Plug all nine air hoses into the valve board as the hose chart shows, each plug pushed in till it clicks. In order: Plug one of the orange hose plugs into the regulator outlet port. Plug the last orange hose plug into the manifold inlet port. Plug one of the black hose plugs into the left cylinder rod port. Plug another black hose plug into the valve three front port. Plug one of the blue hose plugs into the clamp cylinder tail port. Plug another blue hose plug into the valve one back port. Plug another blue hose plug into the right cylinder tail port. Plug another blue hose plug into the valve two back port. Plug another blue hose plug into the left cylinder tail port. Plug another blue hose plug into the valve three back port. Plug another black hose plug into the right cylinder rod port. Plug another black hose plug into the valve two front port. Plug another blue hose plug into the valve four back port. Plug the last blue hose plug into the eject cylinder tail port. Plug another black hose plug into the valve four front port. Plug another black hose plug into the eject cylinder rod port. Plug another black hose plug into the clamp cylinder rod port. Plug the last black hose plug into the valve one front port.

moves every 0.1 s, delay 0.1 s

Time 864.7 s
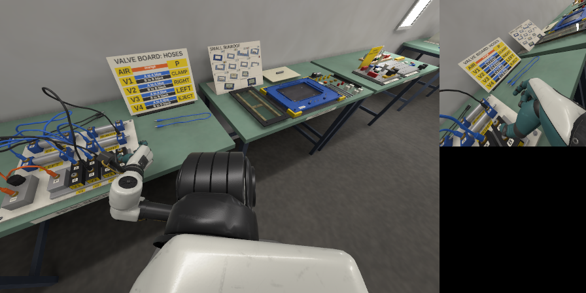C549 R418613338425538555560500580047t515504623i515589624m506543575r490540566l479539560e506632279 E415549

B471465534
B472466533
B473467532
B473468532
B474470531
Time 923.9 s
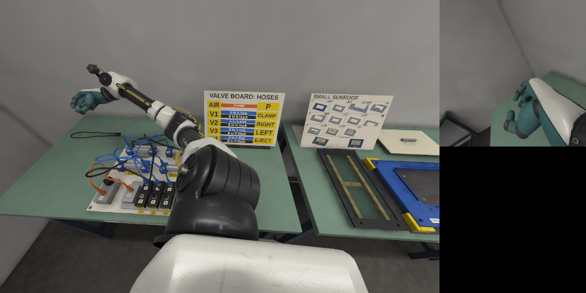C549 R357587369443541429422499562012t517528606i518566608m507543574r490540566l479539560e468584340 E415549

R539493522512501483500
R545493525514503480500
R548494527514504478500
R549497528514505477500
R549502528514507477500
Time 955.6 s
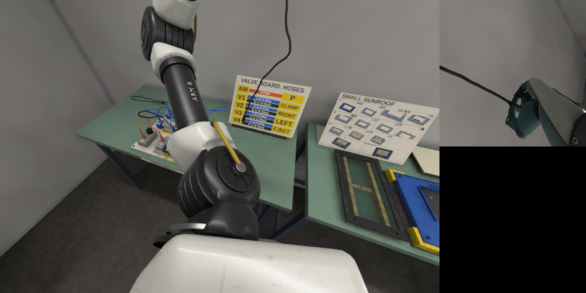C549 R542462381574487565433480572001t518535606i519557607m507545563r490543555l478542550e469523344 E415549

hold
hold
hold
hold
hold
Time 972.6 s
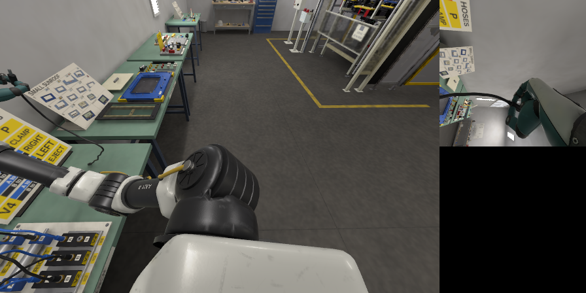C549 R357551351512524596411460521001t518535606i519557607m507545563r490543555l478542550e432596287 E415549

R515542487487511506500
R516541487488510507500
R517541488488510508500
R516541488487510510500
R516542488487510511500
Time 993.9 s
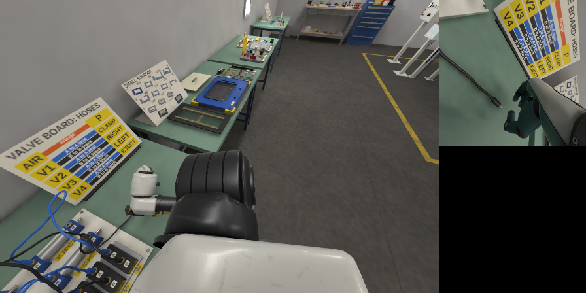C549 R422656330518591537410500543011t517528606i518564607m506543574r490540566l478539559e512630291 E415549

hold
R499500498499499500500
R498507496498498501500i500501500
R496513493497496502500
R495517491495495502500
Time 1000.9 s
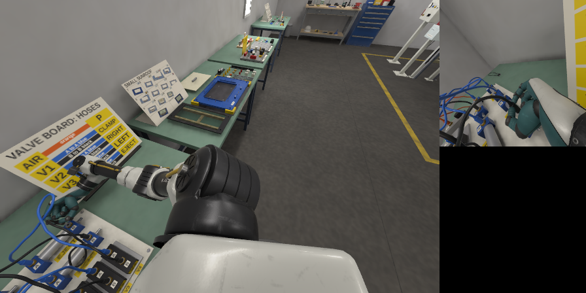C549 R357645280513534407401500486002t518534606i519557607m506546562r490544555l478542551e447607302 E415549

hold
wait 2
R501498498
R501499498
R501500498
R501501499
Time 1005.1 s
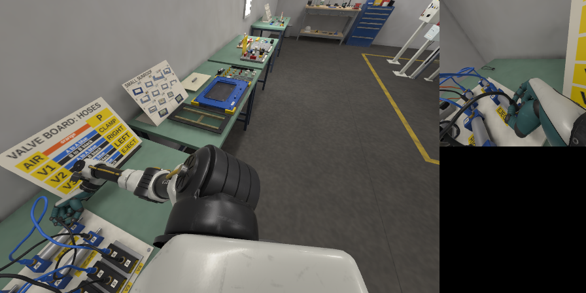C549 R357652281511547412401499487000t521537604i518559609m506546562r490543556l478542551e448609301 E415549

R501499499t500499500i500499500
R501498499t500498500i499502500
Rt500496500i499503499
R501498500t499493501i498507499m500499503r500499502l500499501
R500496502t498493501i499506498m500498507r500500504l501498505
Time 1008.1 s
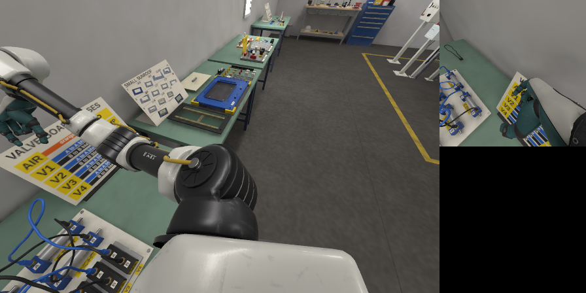C549 R356580325511593464401512501047t515505623i515589624m506543574r490540566l479539560e433578312 E415549

R509479528524518498500
R512490528524520496500
R513495527524520494500
R514499524522519493500
R514500521521518493500
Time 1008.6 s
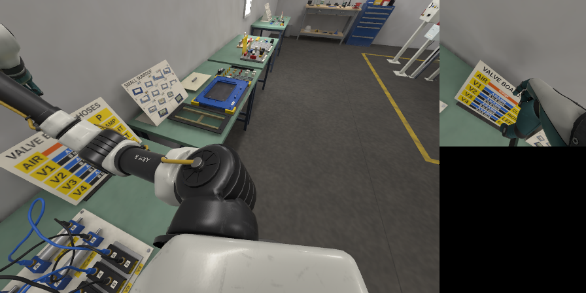C549 R361569343508600504408506539047t515505623i515589624m506543574r490540566l479539560e428575305 E415549

R512501517519515494500
R510502514516512495500
R508501510513509496500
R506500506510506497500
R504499502505503498500
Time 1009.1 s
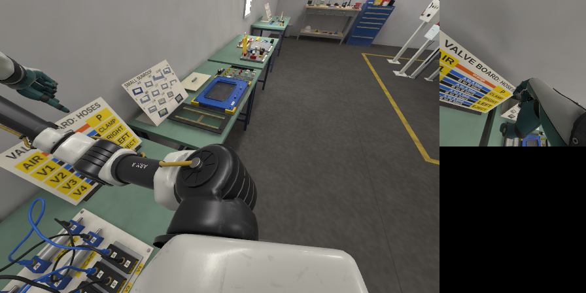C549 R367570354522593530422498563047t515505623i515589624m506543574r490540566l479539560e427579300 E415549

R502499500
hold
hold
hold
B502506502
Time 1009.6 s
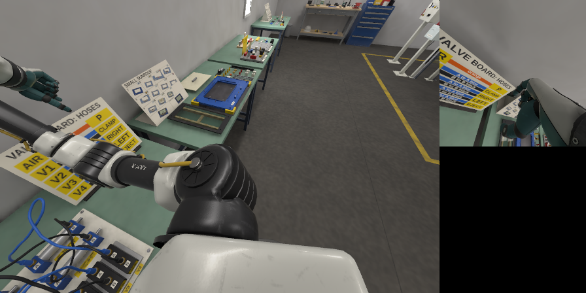C549 R368570355524591533424497565047t515505623i515589624m506543574r490540566l479539560e427579299 E415549

B507516505
B511528509
B515538512
B518547515
B521553516
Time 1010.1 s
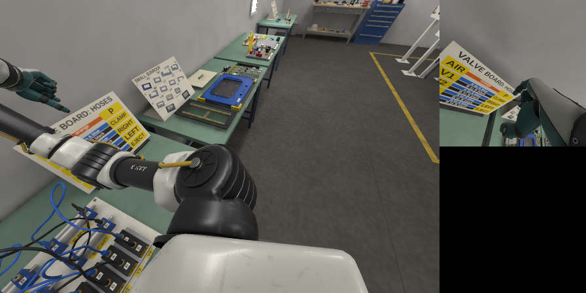C549 R367569353524591533424497565047t515505623i515589624m506543574r490540566l479539560e427579299 E415549

B522558518
B523559518
B523559519
B521555518
B519550516
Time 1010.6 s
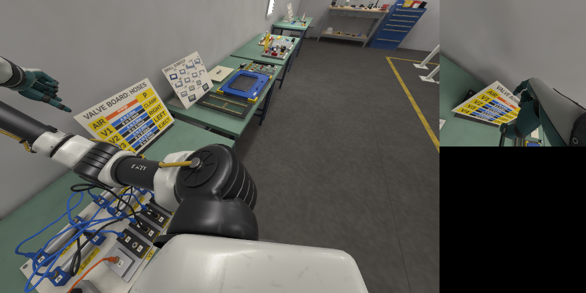C549 R368570355524591533424497564047t515505623i515589624m506543574r490540566l479539560e429579303 E415549

B517543513
B513534511
B509523507
B505512504
B503506502
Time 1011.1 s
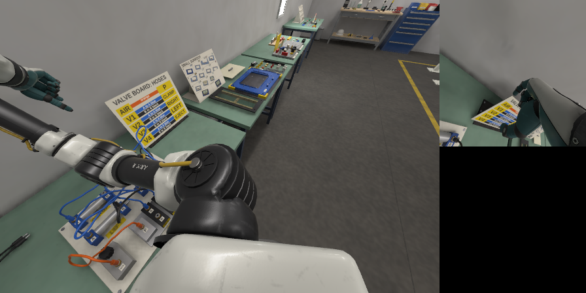C548 R368569356524591534424496565047t515505623i515589624m506543574r490540566l479539560e428579303 E415549

B506510504
B512521507
B518531510
B523540514
B527548516
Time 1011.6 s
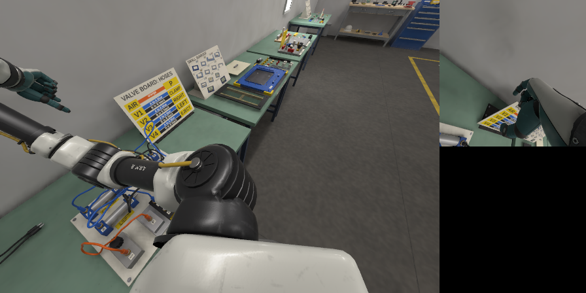C549 R367569353524591533424497565047t515505623i515589624m506543574r490540566l479539560e427579298 E415549

B530552517
B531555519
B530554519
B530553518
B528548517
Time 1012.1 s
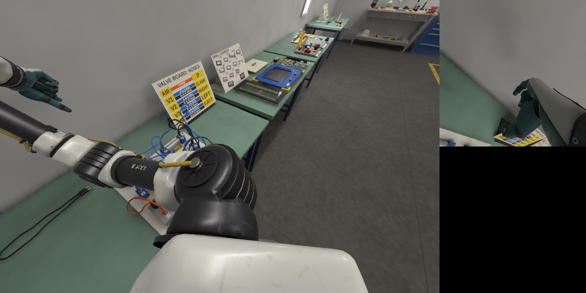C549 R368570355524591533424497565047t515505623i515589624m506543574r490540566l479539560e429579302 E415549

B525543515
B520535512
B514526509
B509516505
hold
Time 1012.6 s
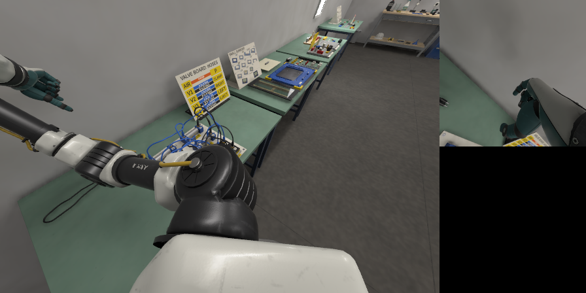C548 R369570356525591534424497565047t515505623i515589624m506543574r490540566l479539560e429580303 E415549

hold
hold
hold
hold
hold
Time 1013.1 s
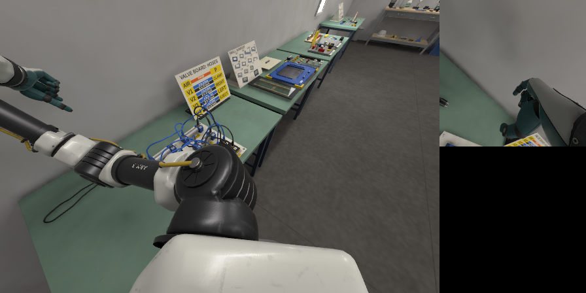C549 R368570355524591533424497565047t515505623i515589624m506543574r490540566l479539560e426579299 E415549

hold
hold
hold
hold
R500497498504502503500
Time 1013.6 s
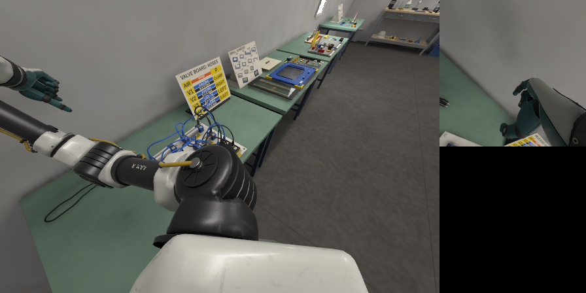C549 R368570355524591533424497564047t515505623i515589624m506543574r490540566l479539560e427579299 E415549

R499497497508503505500
R499510496509503505500
R498525497508503504500
R499542498503502499500
R500554499499501496500
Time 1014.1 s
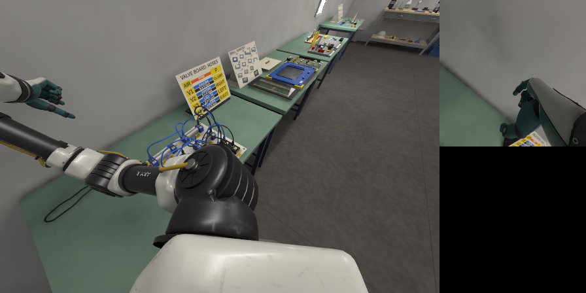C549 R366577355520588543428484567047t515505623i515589624m506543574r490540566l479539560e429587297 E415549

R500561498497500495500
R500562498496499495500
R501563497496498496500
R501561497496498497500
R502563497496497498500
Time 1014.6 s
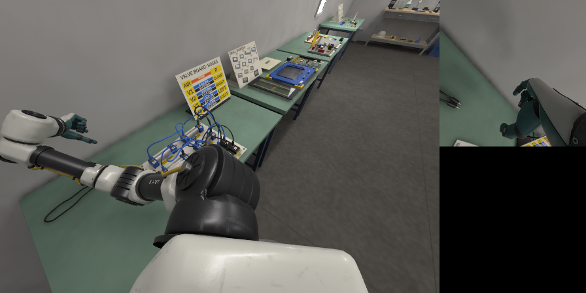C549 R366611354527588538426494567047t515505623i515589624m506543574r490540566l479539560e438601295 E415549

R502561497496497500500
R503559497496497500500
R502556497496496501500
R502548498
R502541498498498501500
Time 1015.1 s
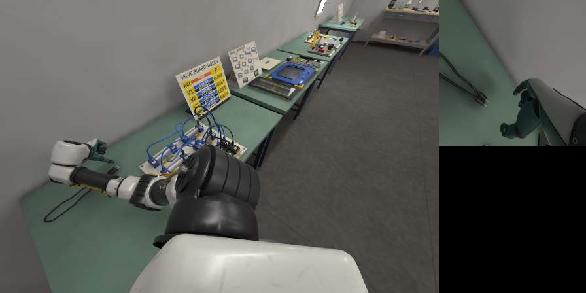C549 R367644353527591533422500562047t515505623i515589624m506543574r490540566l479539560e446610295 E415549

R501529498
R501521498
R501510498
hold
hold
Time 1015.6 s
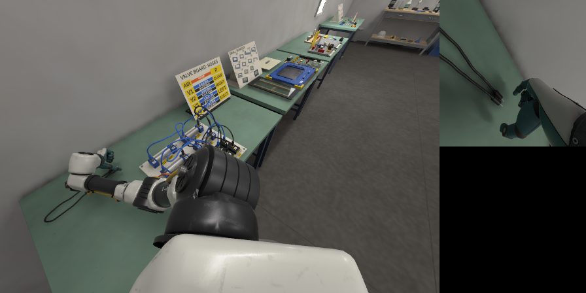C549 R367657352526591532421501562047t515505623i515589624m506543574r490540566l479539560e449612294 E415549

hold
hold
R512500494496498495500
R521502490493496491500
R517507492494497493500
R507511497
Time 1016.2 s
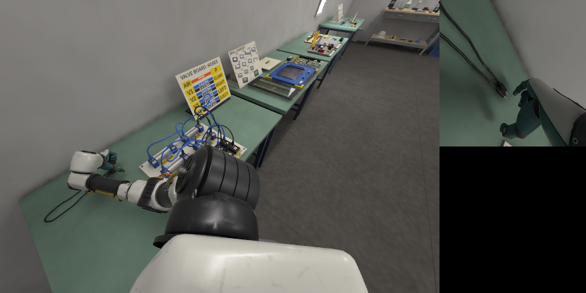C549 R372658350532591527419510558047t515505623i515589624m506543574r490540566l479539560e451614294 E415549

R502512499
R501508499
R503503497
R505500495
R506498494
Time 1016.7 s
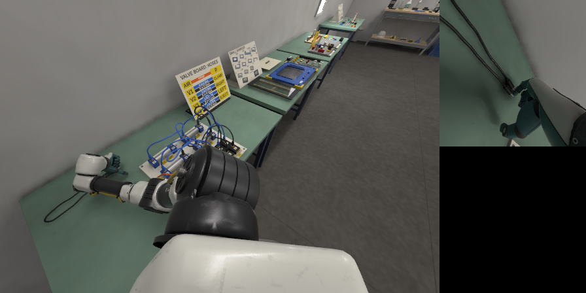C549 R374663349533591526420512558047t515505623i515589624m506543574r490540566l479539560e452614294 E415549

R505497493
R504498489
R502498486
R499498484
R498498485
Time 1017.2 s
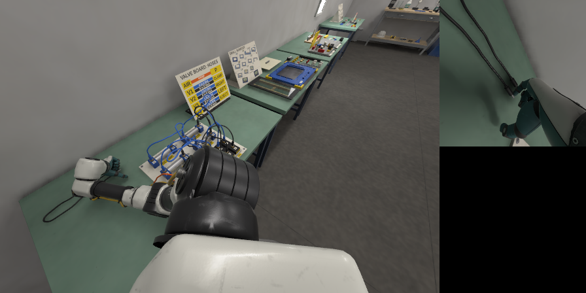C549 R375663344532591526419512558047t515505623i515589624m506543574r490540566l479539560e454617292 E415549

R498498485
R499498488
R500498492
hold
hold
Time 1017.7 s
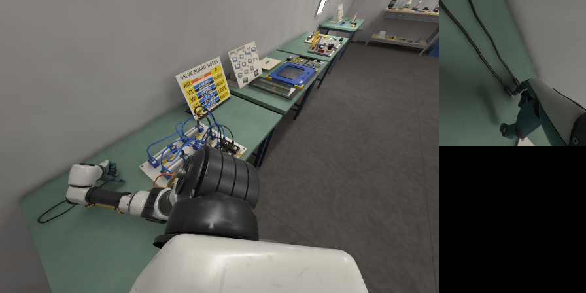C549 R374663339533591526420512558047t515505623i515589624m506543574r490540566l479539560e454618288 E415549

hold
R495498506503500502500t500505496i500492489
R490498512506500505500t501510488i501488484
R489498513507500506500t501510484i501490486
R491498510506500505500t501509488i501491494
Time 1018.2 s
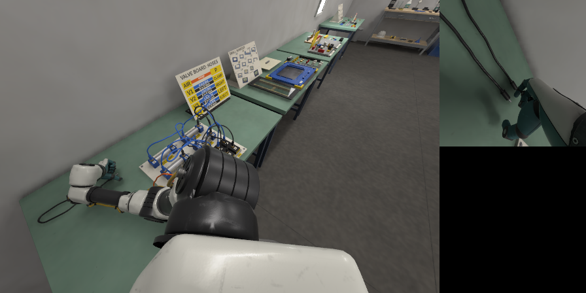C549 R371663342529591531419506559033t516513615i516578611m506543574r490540566l479539560e453617288 E415549

R495498505t501510495i501491499
Rt501507499i501495500
Rt500503500i500496500
hold
Rt500500499i500498500
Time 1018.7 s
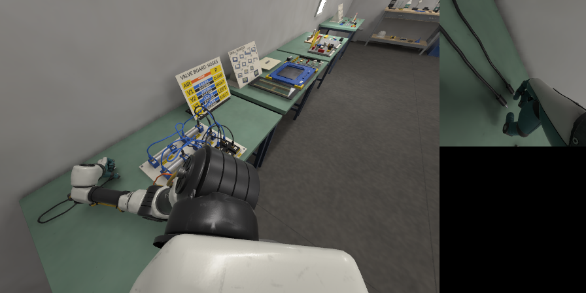C549 R369663344526590535419501559018t517523607i517568608m506543574r490540566l479539560e452616289 E415549

Rt500503500
Rt500504500
Rt500501499i500497499
Rt501507497i502491496m500500498r500500498l500500498
Rt500502499i500497499m500501500r499500500l500500499
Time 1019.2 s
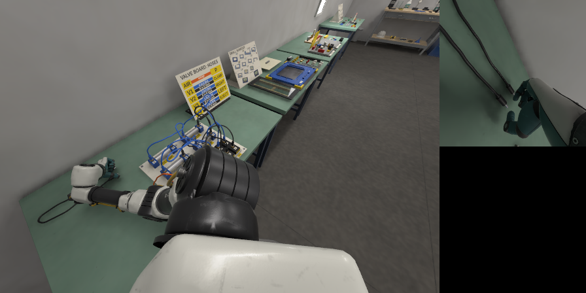C549 R369663344526590535419501559013t517526606i518565607m506543574r490540566l479539559e452616289 E415549

R500498498500500501500t500500501i499503501m500500501r500500501l500500501
R493501490499500501500
R488504483498500502500
R490506487
R497508495
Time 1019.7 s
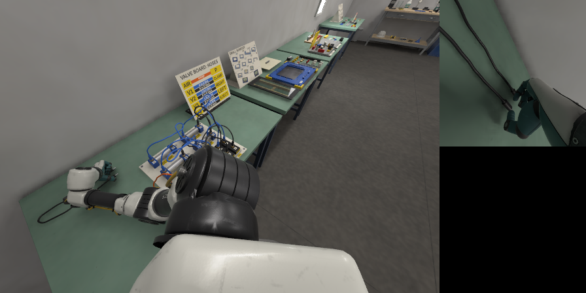C549 R365664340524591533419500559012t517527606i517566607m506543574r490540566l479539560e450615286 E415549

R501507499
R501504499
hold
hold
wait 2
R501500499t501505500i501496500
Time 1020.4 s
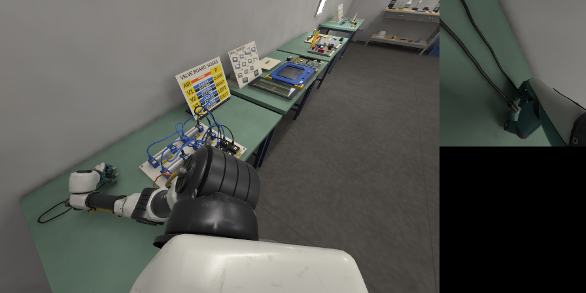C549 R365668340524591533419500559012t517527606i517566607m506543574r490540566l479539560e449615286 E415549

R501502498
Rt500504500i500496500
R501499498t500502500i500496500
Ri500496501
Rt500502500i500496501
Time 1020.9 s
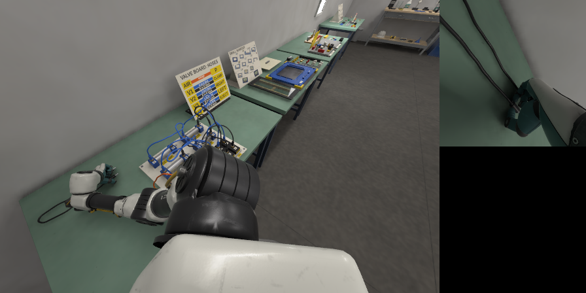C549 R365669339524591533419500559005t518532606i518561607m506543574r490540566l479539560e449615286 E415549

Rt500503500i500500501
Rt501506496i502493496m500500499r500500499l500500499
Rt502514491i503486491m500500497r500500497l501500497
Rt502520487i504480486
R501498499t502518489i503482488m500500497r500500497l501501497
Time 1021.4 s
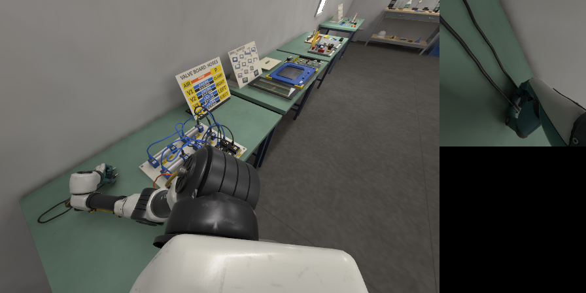C549 R365669339524591533419500559001t518535605i519559607m506543573r490540565l479539559e449615286 E415549

R500490500502499500500t502519488i503481487m500500497r500500497
R499480502504498501500t502515491i503484490m500500497r500500497l500500498
R498470502507497501500t501510494i502488493m500500497r500500497l500500498
R498462502509497500500t500506496i501491495m500500497r500500497l500500498
R497454498512496499500m500500497l500501498
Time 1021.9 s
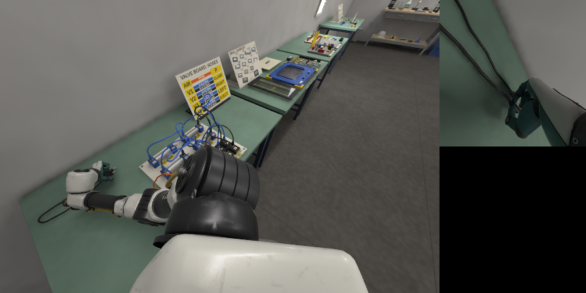C549 R364662341522590538418496557001t519535605i519558607m506543568r491540560l479540555e450616285 E415549

R496448495515495497500m500500497r499501497l500501498
R496445490517495494500t501508496i502491495m500500497l500501498
R495443487519495493500t501510495i502489493m500501498
R497444486519495493500t501513494i503487492r500502499l500501499
R498444485518496493500t501515492i503485490m500501499
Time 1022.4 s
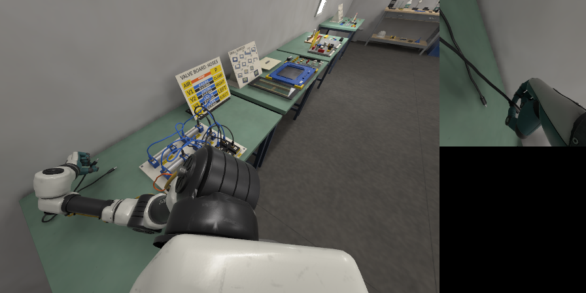C549 R362634338523574564412487546001t518535605i518558607m506544563r490541557l478541552e448615280 E415549

R499445485518497493500t502517491i504483489
R500446485518498493500t502519489i504481487
R500444485517498494500
R501444485516499494500t502515492i503485490r500501499
R503444486516500495500t501510495i502489493m500501499l500500499
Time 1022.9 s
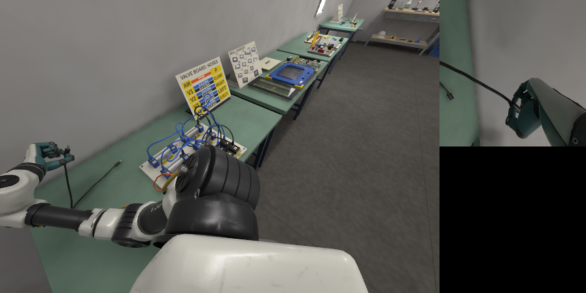C549 R361604332526546585408485536001t518535605i519558607m506545562r490543556l478542551e443611271 E415549

R504444485516500495500t501506497i501492495
R505445485516501495500t501509496i501490494
R505445486515502495500t501508496
R506444486515502496500t501507497i502492495m500500501
R507445485514502497500
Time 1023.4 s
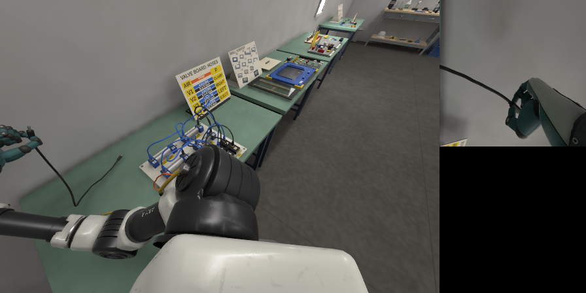C549 R363574325530517594407484533002t518535605i518558607m506546562r490543555l478542550e438606266 E415549

R508444485513503497500
R508445485512503497500l500500501
R508444485512503498500
R508445485512503499500
R509444485511503500500
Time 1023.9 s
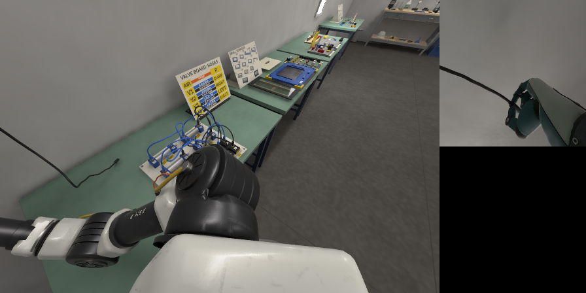C549 R366544318535493593408481533002t518535605i519558607m506546562r490543555l478542551e432598262 E415549

R510445486510502500500
R512445486510502500500
R512450486509502501500t501508496i501491494l501500500
R511457488508502501500t502510495i502489493
R510463489506502501500
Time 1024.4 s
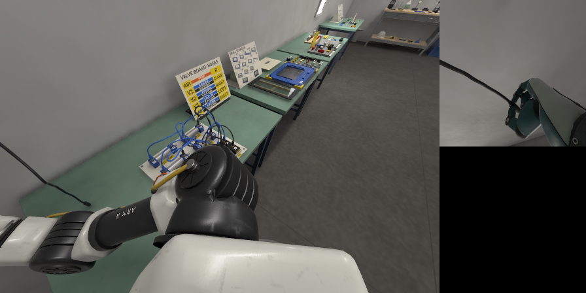C549 R371515311539477589409475533002t518535605i519558607m506546562r490543555l478542551e426588259 E415549

R509471491505502501500t501508497i501491494
R507479493504501501500t501507498i498492495
R504488496t502509496i499490493
Rt502512494i501488492
Rt502514493i502486491
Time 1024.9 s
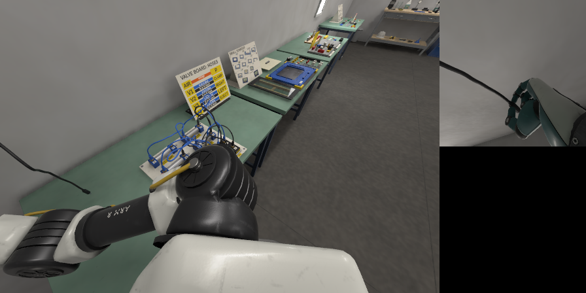C549 R375502307542470586410471533002t518534606i520558607m506546562r490543555l478542551e424582258 E415549

Rt501510495i500489493
Rt501507497i501492495
hold
R502499498
hold
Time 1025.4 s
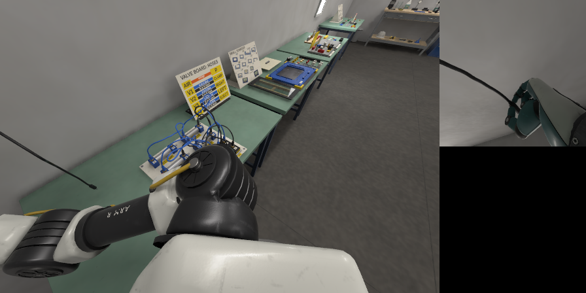C549 R375502307542470586410471533002t519534605i518558607m506546562r490543555l478542551e424582258 E415549

hold
hold
hold
hold
hold
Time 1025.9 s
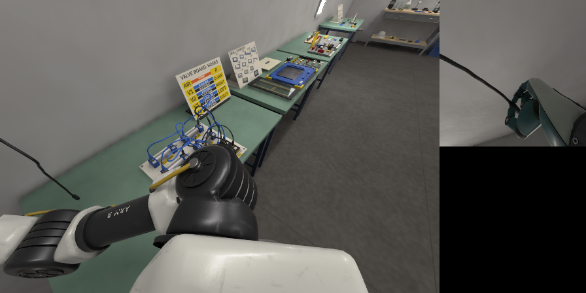C549 R375502307542470586410471533002t519534605i518558607m506546562r490543555l478542551e424582258 E415549

hold
hold
hold
hold
hold
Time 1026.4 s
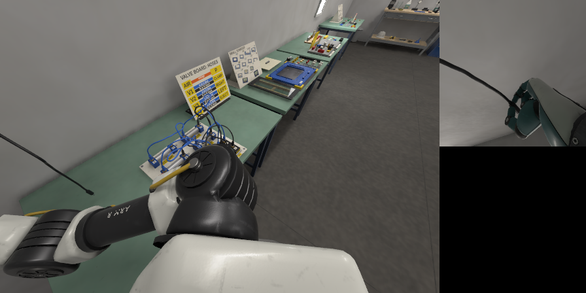C549 R375502307542470586410471533002t519534605i519558607m506546562r490543555l478542551e424582258 E415549

hold
hold
hold
hold
hold
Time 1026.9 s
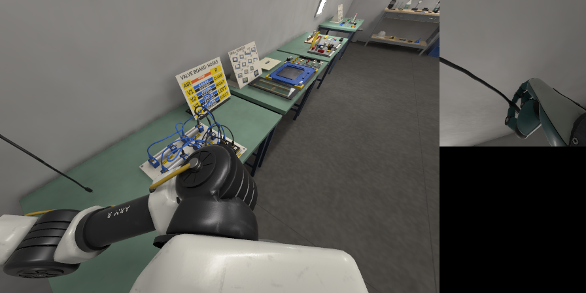C549 R375502307542470586410471533002t519534606i519558607m506546562r490543555l478542551e424582258 E415549

hold
hold
hold
hold
hold
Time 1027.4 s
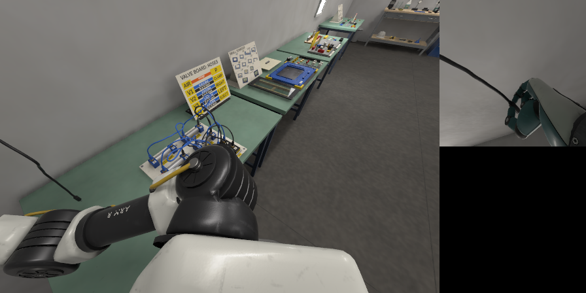C549 R375502307542470586410471533002t519534606i519558607m506546562r490543555l478542551e424582258 E415549

hold
hold
hold
hold
hold
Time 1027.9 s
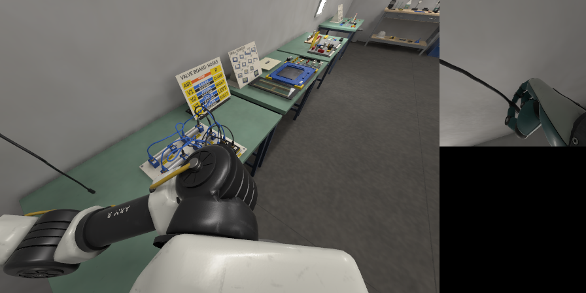C549 R375502307542470586410471533002t519534606i519558606m506546562r490543555l478542551e424582258 E415549

hold
hold
hold
hold
hold
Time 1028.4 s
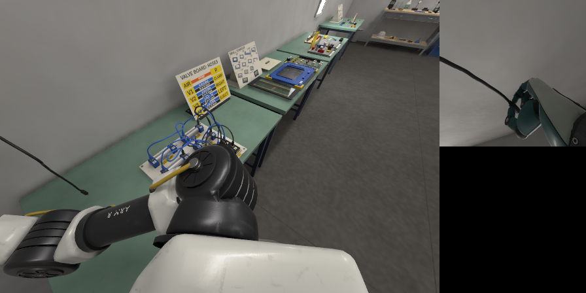C549 R375502307542470586410471533002t519534606i519558606m506546562r490543555l478542551e424582258 E415549

Rt500507497
hold
hold
hold
hold
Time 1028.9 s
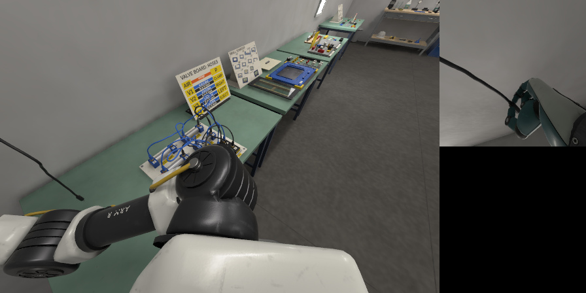C549 R375502307542470586410471533002t518534606i519558606m506546562r490543555l478542551e424582258 E415549

hold
hold
hold
R509499498499503500500
R518501499497506501500
